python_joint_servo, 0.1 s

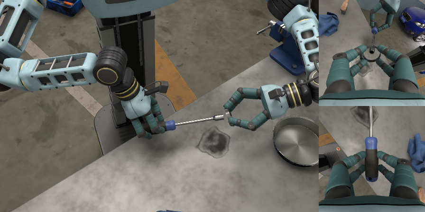R joints 52 45 -59 121 -119 78 -99, 453 -72 983, 28 35 -89, 94 -29 18, 20, tips 19 -19 129, 19 17 129, -19 21 130, -19 -21 130. L joints 56 41 -55 71 -52 85 -155, 505 120 1020, -24 -87 -43, -94 9 33, 22, tips 19 19 130, 19 -19 130, -19 -19 130, -19 18 130. Torso joints 746. Camera 903 -221 1726, -55 20 -81, 33 94 0
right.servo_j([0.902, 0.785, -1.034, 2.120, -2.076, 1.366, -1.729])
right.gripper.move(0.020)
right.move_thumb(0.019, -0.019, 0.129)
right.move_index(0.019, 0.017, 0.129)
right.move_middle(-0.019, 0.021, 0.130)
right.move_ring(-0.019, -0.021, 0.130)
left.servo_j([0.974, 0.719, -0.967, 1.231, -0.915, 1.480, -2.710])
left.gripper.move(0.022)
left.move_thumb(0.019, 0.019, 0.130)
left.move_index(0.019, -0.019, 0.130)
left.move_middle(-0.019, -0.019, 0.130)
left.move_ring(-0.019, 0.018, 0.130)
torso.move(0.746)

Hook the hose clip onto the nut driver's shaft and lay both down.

right.servo_j([0.901, 0.787, -1.033, 2.122, -2.075, 1.363, -1.730])
right.gripper.move(0.005)
right.move_thumb(0.019, 0.000, 0.121)
right.move_index(0.019, -0.012, 0.114)
right.move_middle(-0.019, -0.014, 0.111)
right.move_ring(-0.019, 0.014, 0.111)
left.servo_j([0.945, 0.694, -0.981, 1.296, -0.940, 1.402, -2.678])
left.gripper.move(0.007)
left.move_thumb(0.019, 0.015, 0.129)
left.move_index(0.019, -0.011, 0.128)
left.move_middle(-0.019, -0.011, 0.128)
left.move_ring(-0.019, 0.010, 0.128)
